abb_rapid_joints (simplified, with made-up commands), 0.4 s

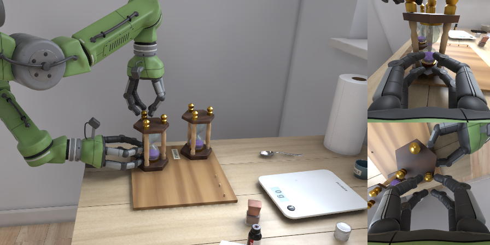R joints -41 17 41 53 124 142 4, 464 134 159, 0 0 -100, -94 33 0, 21, tips 18 -19 147, 18 18 147, -18 12 146, -18 -9 146. L joints -51 -18 -9 95 69 66 2, 437 86 49, 98 11 -16, 11 -99 1, 13, tips 18 15 146, 18 -15 146, -18 -15 147, -18 15 147. Torso joints 726. Base. Camera 414 -733 506, 16 90 -41, 99 -16 4
T_ROB_R: MoveAbsJ [-40.7,16.5,40.6,52.8,124.2,142.4,4.3], v10, fine, tool0;
T_ROB_R: g_MoveTo 20.7;
T_ROB_R: Set_thumb [18.0,-18.6,146.8];
T_ROB_R: Set_index [18.4,18.1,147.2];
T_ROB_R: Set_middle [-18.4,11.5,146.1];
T_ROB_R: Set_ring [-18.4,-8.8,146.2];
T_ROB_L: MoveAbsJ [-51.3,-17.6,-8.8,95.1,69.3,66.1,1.7], v10, fine, tool0;
T_ROB_L: g_MoveTo 13.5;
T_ROB_L: Set_thumb [18.4,14.7,146.2];
T_ROB_L: Set_index [18.4,-14.8,146.4];
T_ROB_L: Set_middle [-18.4,-14.7,146.8];
T_ROB_L: Set_ring [-18.4,15.1,146.9];
Set_torso [725.5];
Set_base [0.0,0.0,0.0];

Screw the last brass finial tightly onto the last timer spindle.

T_ROB_R: MoveAbsJ [-41.7,10.1,51.4,46.9,126.6,139.1,-44.1], v150, fine, tool0;
T_ROB_R: g_MoveTo 23.8;
T_ROB_R: Set_thumb [18.0,-19.5,146.8];
T_ROB_R: Set_index [18.4,20.9,146.7];
T_ROB_R: Set_middle [-18.4,19.0,147.0];
T_ROB_R: Set_ring [-18.4,-18.5,146.3];
T_ROB_L: MoveAbsJ [-50.9,-17.5,-9.1,94.4,70.0,65.5,2.3], v20, fine, tool0;
T_ROB_L: g_MoveTo 14.0;
T_ROB_L: Set_index [18.4,-15.4,147.1];
T_ROB_L: Set_middle [-18.4,-17.1,147.1];
T_ROB_L: Set_ring [-18.4,15.8,146.6];
